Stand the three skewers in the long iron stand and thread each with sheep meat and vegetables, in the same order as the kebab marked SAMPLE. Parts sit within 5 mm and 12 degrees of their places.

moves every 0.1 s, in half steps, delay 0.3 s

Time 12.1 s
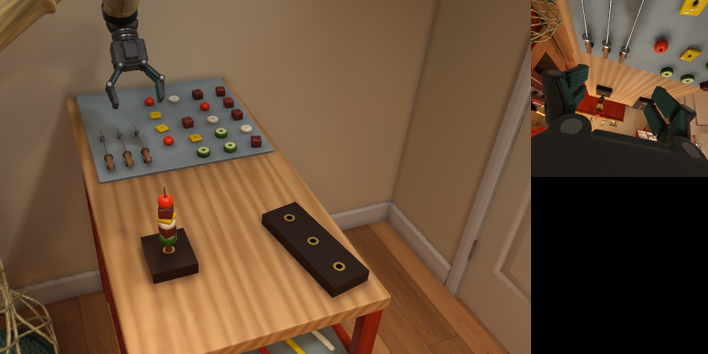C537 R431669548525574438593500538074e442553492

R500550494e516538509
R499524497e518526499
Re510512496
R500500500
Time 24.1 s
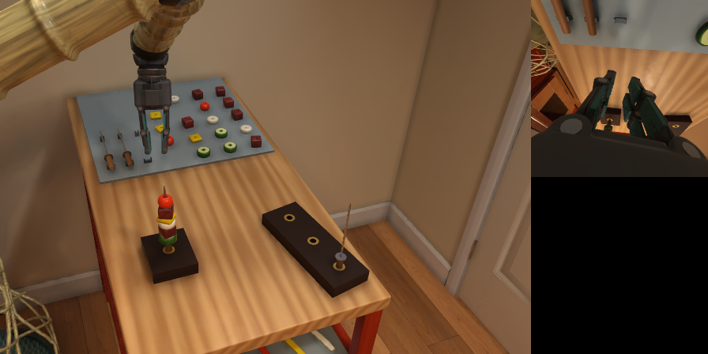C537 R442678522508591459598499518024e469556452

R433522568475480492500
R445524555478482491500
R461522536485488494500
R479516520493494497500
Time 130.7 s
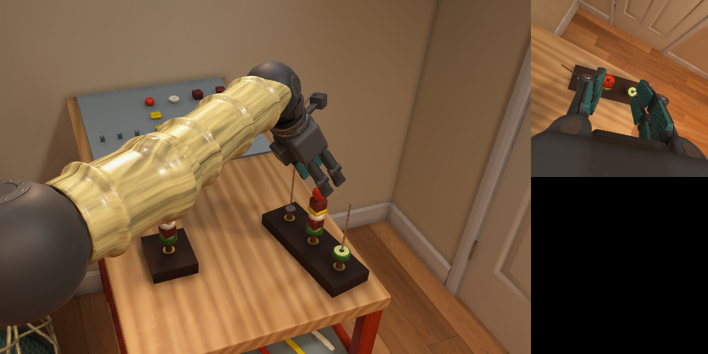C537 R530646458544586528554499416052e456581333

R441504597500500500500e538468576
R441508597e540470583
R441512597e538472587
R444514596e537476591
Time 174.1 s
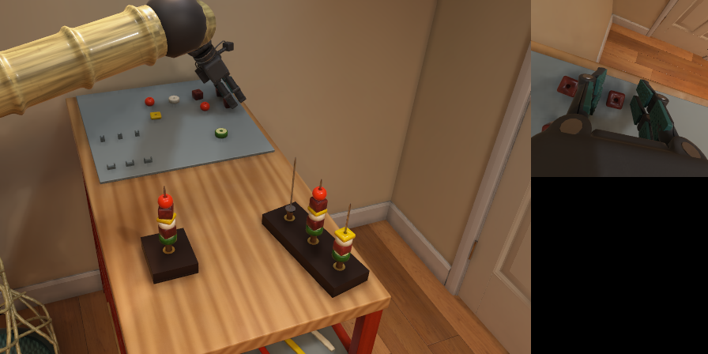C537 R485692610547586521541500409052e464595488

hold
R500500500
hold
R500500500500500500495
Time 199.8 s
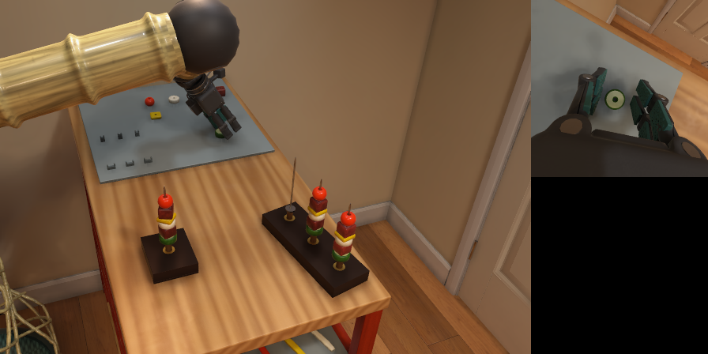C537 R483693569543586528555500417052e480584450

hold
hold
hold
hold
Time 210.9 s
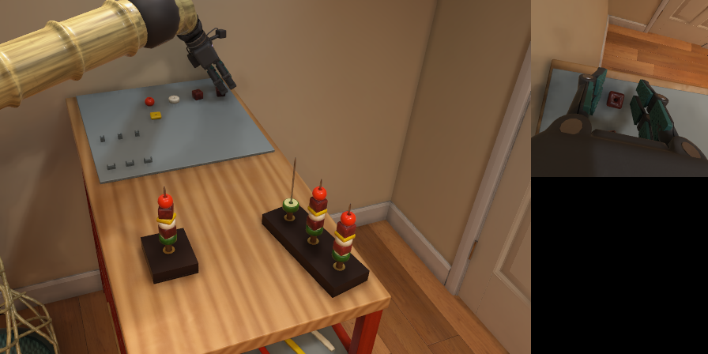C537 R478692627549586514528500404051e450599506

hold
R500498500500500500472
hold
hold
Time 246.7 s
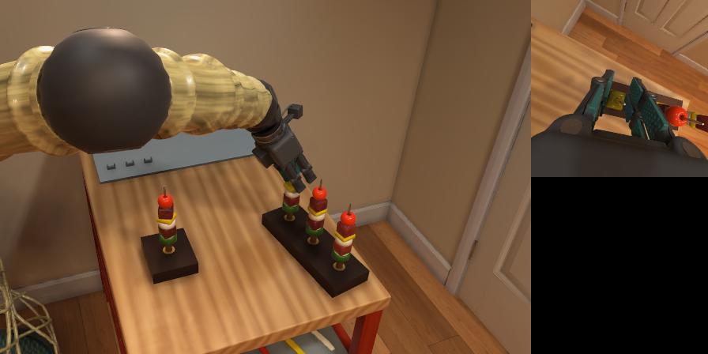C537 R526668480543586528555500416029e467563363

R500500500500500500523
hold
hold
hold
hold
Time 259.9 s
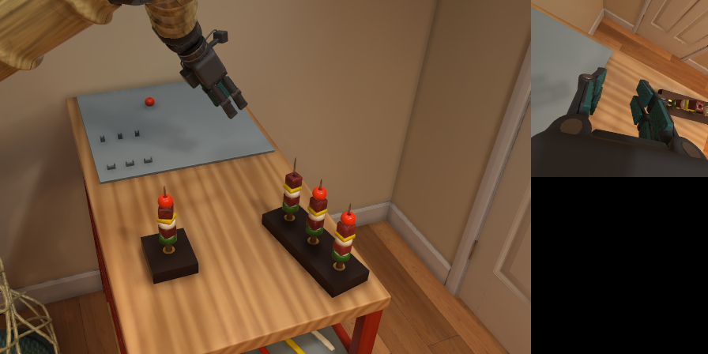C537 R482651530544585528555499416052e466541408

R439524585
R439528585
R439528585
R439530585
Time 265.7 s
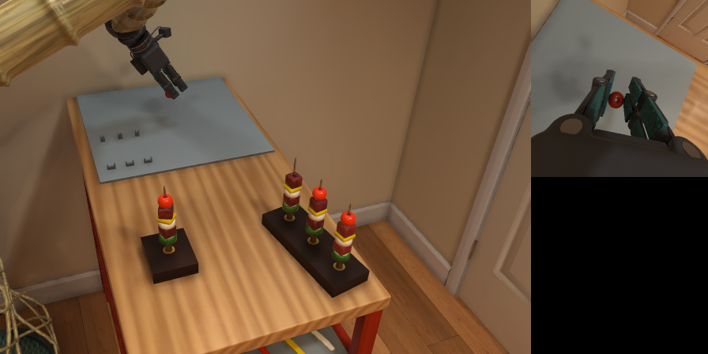C537 R451670577543585529555500417026e465557462

R564468416
R564468418
R562470417
R564472416
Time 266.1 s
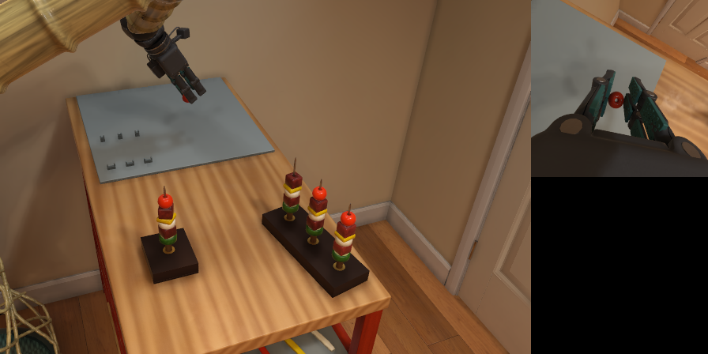C537 R465663559543585528555500417026e470552440

R564472416
R564474416
R564474416
R564476416
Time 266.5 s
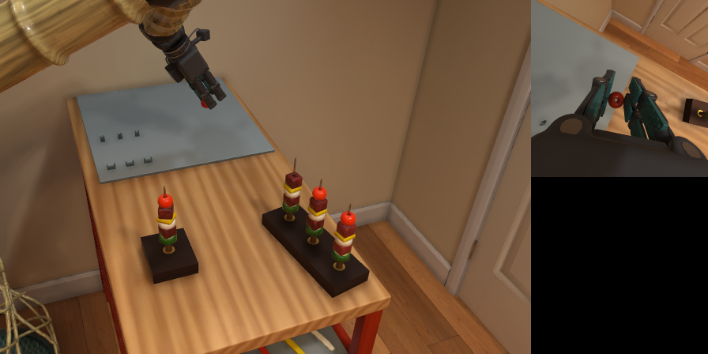C537 R479657541543586528555500416026e472549417

R564474416
R564476416
R564478416
R565482414
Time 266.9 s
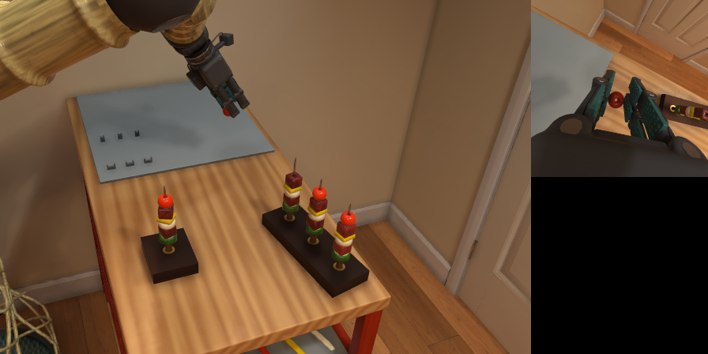C537 R493651523543586528555500417026e470549395

R567480415
R567484415
R564486416
R560492421
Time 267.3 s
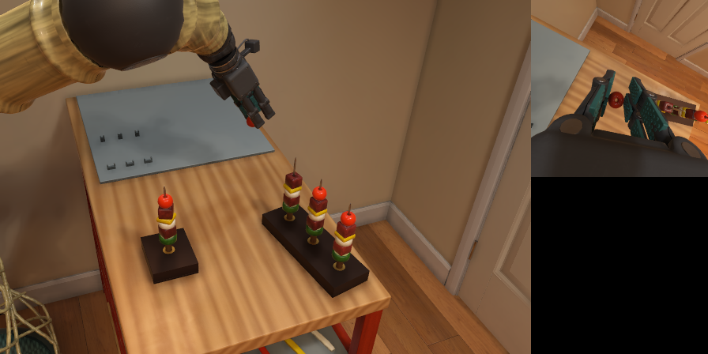C537 R509646502543586528555500417026e467552375

R555498428e485532436
R541504448
R525508469
R512506487
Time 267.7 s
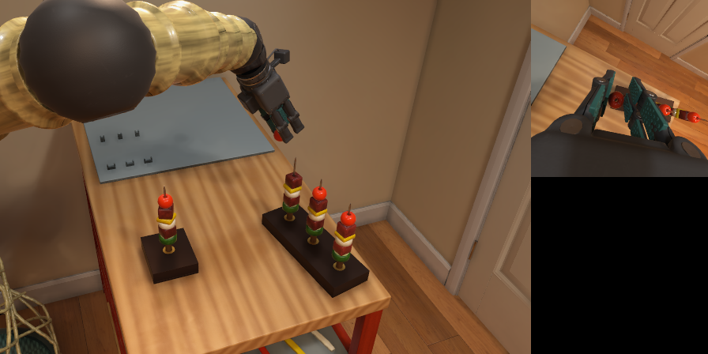C537 R521644486543586528555500417026e463558359

hold
hold
hold
hold
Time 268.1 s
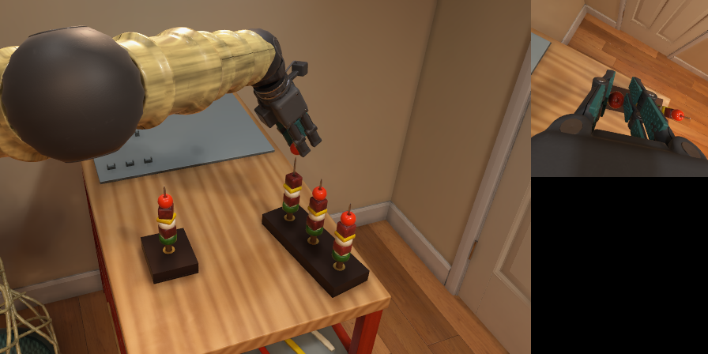C537 R526645480544586528555499416026e462560356

hold
R497498503
hold
R498498504
hold
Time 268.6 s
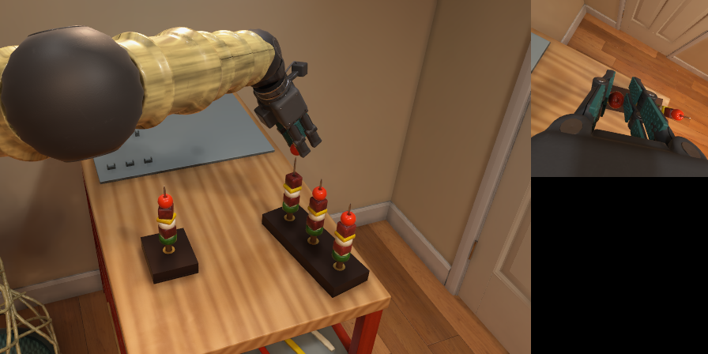C537 R526645480544586528555499416026e462560356

R499500502
hold
R500504500
R500512500
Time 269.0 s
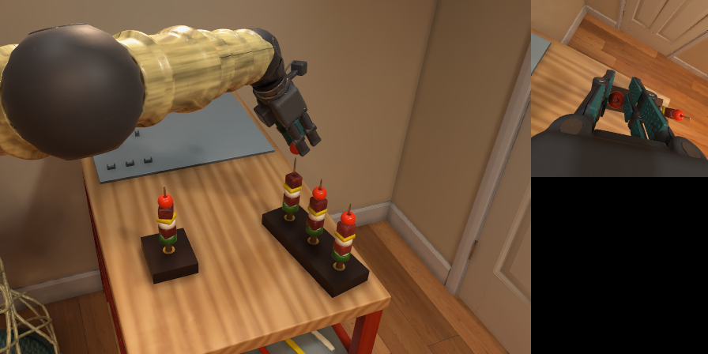C537 R526645480544586528555499416026e462560356

R499522502
R497530501
R497536501
R500544500
R500544500
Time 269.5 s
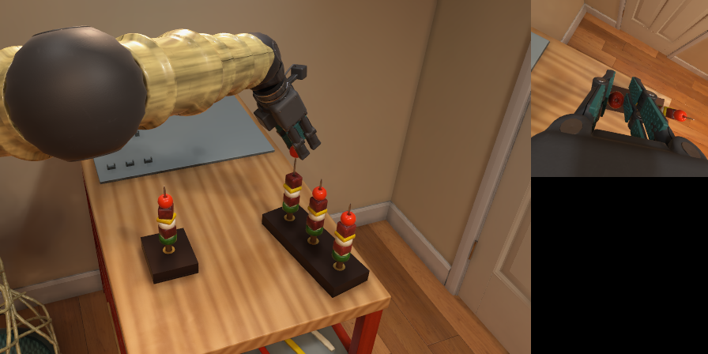C537 R526649480543586528555499416026e463561357

R500534500
R499516502
R497504501
hold
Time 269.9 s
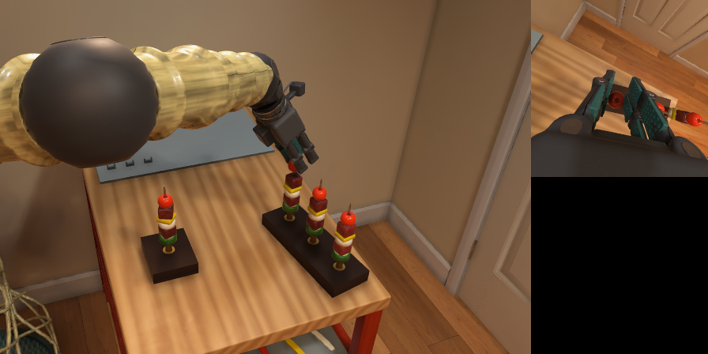C537 R526658480544586528555499416026e466564358

R500500500
hold
hold
R497498501500500500525
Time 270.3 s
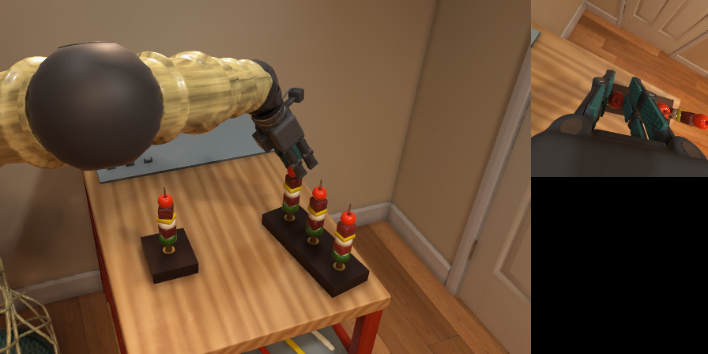C537 R526659480544586528555499416026e466564358

hold
hold
R500500500
R500498500
R493482497
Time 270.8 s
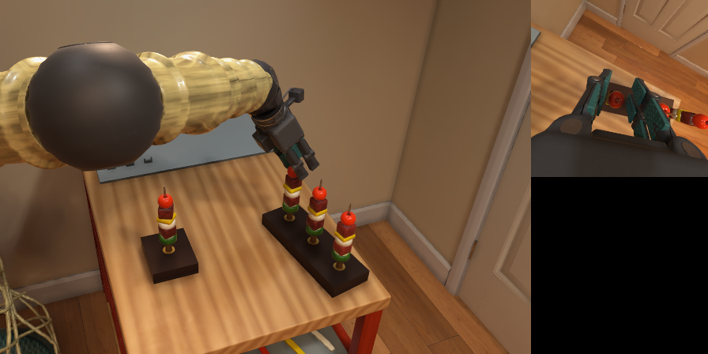C537 R526659480544586528555499416051e466564358

R484462491
R474434485
R469418481
R469416481
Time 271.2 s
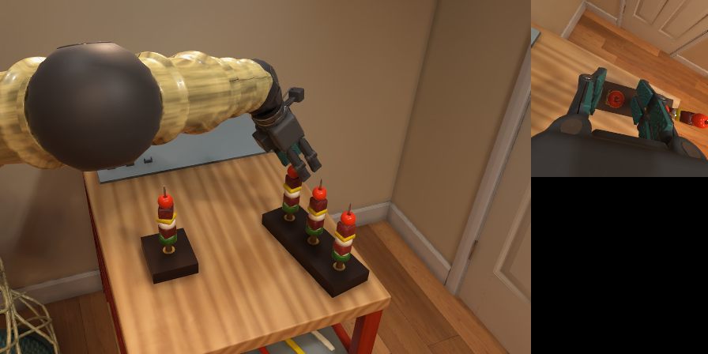C537 R525657480544586528555499416051e464563356

R470426483
R479446489
R488466493
R494484498
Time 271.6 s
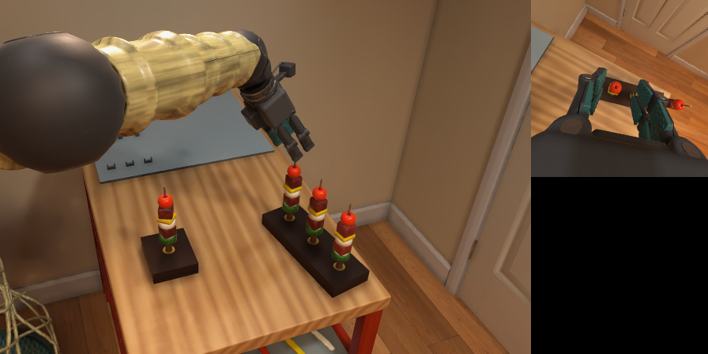C537 R519640476544585528555499416051e457558348

hold
hold
hold
hold
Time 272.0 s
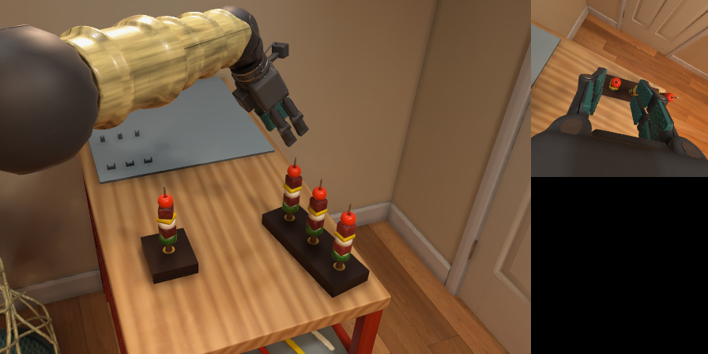C537 R516634474544586528555499416051e455557347

hold
hold
hold
hold
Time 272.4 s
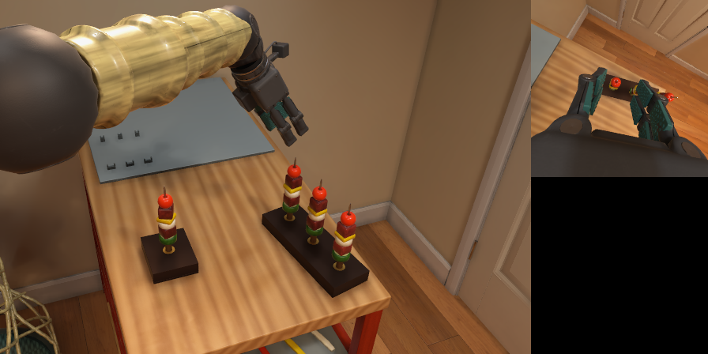C537 R516634474544586528555499416051e455557347

hold
hold
hold
hold
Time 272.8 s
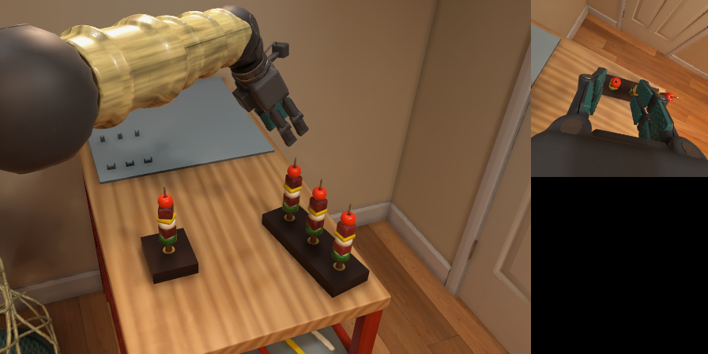C537 R516634474544586528555499416051e455557347

done
